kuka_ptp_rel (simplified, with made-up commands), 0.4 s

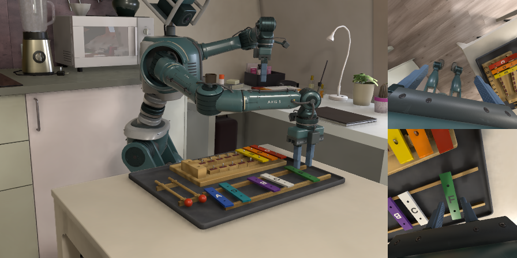R joints 68 51 -61 63 73 -93 -119, 546 -436 901, 0 0 -100, 80 60 0, 39. L joints 105 14 -80 91 -75 103 -100, 417 2 1113, 0 0 -100, 0 -100 0, 110. Torso joints 392. Base. Camera 369 -1697 1334, -13 96 -26, 99 14 2

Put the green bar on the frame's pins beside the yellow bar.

R: PTP_REL {A1 -0.29, A2 0.64, A3 -3.45, A4 0.03, A5 1.79, A6 3.28, A7 0.30}
L: PTP_REL {A1 0.06, A2 -0.05, A3 0.03, A4 -0.06, A5 0.04, A6 0.05, A7 0.01}
